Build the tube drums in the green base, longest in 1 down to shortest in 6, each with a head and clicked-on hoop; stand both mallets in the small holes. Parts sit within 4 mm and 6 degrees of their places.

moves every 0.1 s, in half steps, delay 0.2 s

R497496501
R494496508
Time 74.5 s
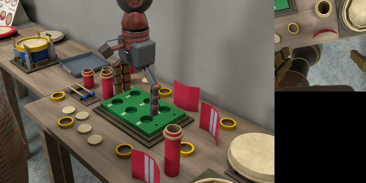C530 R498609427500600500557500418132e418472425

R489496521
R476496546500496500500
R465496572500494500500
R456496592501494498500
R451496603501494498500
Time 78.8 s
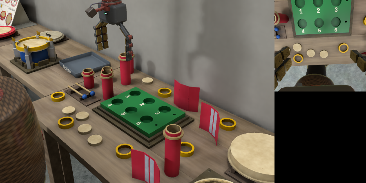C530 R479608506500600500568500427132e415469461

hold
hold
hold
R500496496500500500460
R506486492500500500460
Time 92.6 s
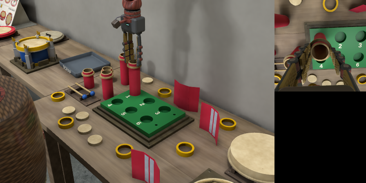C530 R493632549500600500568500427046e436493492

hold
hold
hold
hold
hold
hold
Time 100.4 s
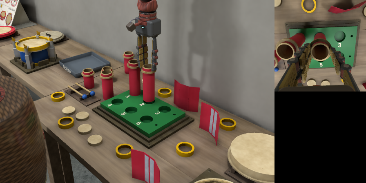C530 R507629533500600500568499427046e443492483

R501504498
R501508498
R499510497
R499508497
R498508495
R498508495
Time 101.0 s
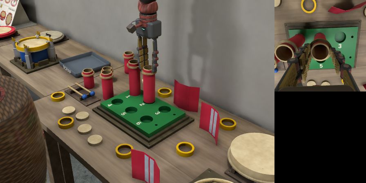C530 R508631533500600500568499427046e444494484

R498510495
R499510497
R499510497
R499508497
R499508497
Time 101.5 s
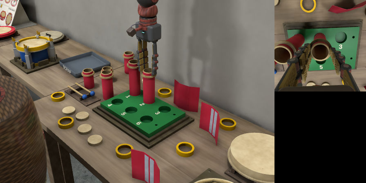C530 R508635533500600500568499427046e445495485

R499504497
hold
hold
R499496497500500500513
hold
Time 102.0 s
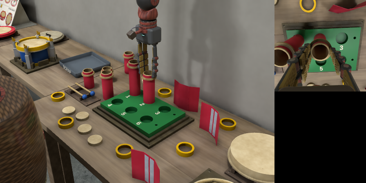C530 R508637533500600500568499427046e445496485

hold
hold
hold
hold
hold
hold
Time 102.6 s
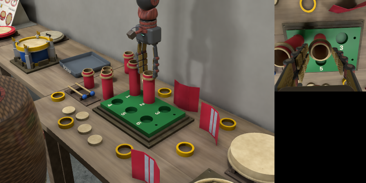C530 R508637533500600499568499427060e445496485

R499486497
R496470498500500500505
R485444504
R468432512
R442442527
R420466539
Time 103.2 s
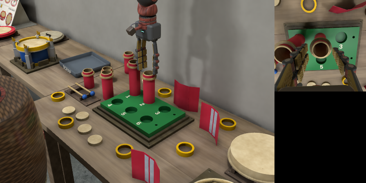C530 R506630534501600499568499427060e441491484

R407492549
R406506551
R407516549
R408520545
R411526544504500502500
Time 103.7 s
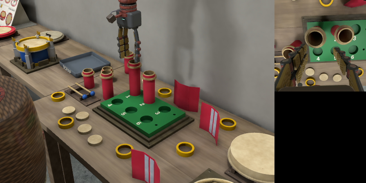C530 R485625545501600499568498427065e429486488

R414536541
R431544533
R450548524
R473542512
R489528504
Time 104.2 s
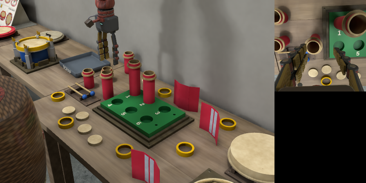C530 R466633555501600500568499427065e423488495

R497512497
hold
hold
hold
hold
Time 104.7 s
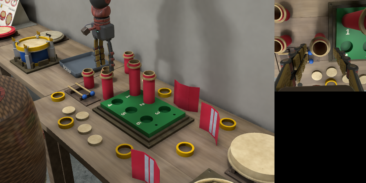C530 R463640557500600500568500427065e423492498

hold
R501496498
R501496498
R501496498
hold
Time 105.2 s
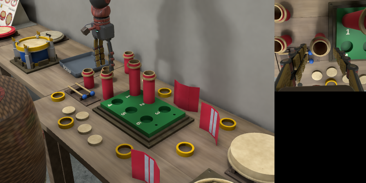C530 R463640557500600500568500427065e423492498

hold
R499502497
R499510497
R499520497
R499526497
R499522497
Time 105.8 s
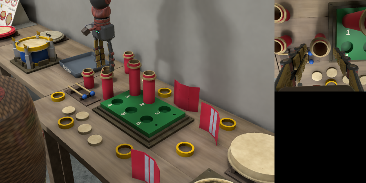C530 R463642557500600500568500427064e424494499

R500514496500500500478
R500504496
hold
R499498497
hold
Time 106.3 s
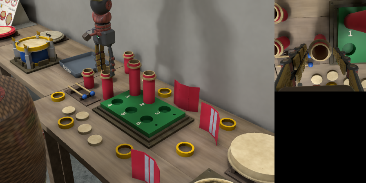C530 R463647557500600500568500427065e425496501

hold
hold
hold
hold
R499496497500500500495
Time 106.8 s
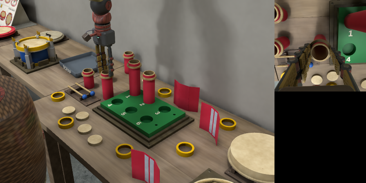C530 R463647557500600500568500427046e425496501

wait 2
R500482496
R500466491
R504438480
R509418465
R520410443
R531418424
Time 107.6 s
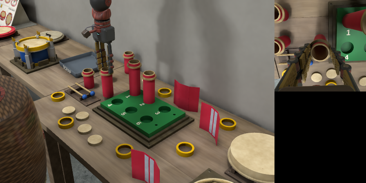C530 R463639555500600500568500427046e423489495

R542432414
R551440413
R556444415
R563442420
R570440428
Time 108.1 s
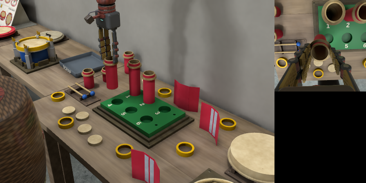C530 R473621537500600501568501427046e422478479

R578440436
R589446445
R597454453
R604472462
R607492470
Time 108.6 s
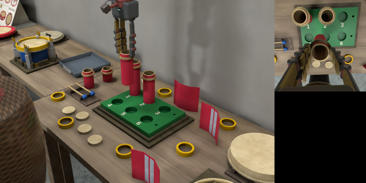C530 R492608521500600501568501427046e427475470

R602524481
R592552490
R570580495
R548594499
R524596500
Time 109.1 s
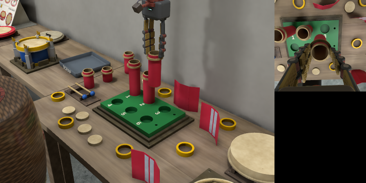C530 R515610517499600500568501427046e440482471

R512586498
R503562499
R499536497
R496516498
hold
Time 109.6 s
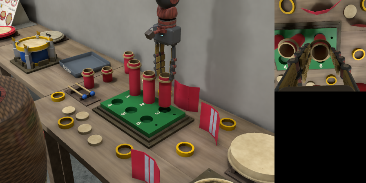C530 R523633517500600500568500427046e452496476

R498498499
hold
hold
R499500497
R501504498
R501508498
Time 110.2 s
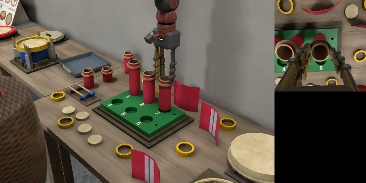C530 R523635517500600500568500427046e453497476

R501508498
R499508497
R499508497
R499510497
R499510497
